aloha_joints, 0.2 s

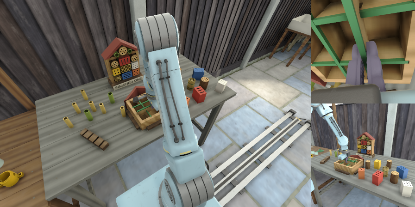R joints 10 35 -10 120 19 22 43, 497 -136 84, 13 -1 -99, -99 -1 -13, 5. Torso joints 530. Base. Camera 7 143 716, 57 -35 -74, -53 -85 0
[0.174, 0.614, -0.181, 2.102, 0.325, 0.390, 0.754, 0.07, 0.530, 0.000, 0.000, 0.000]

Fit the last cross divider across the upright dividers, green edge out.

[0.119, 0.639, -0.241, 2.062, 0.266, 0.483, 0.776, 0.00, 0.530, 0.000, 0.000, 0.000]
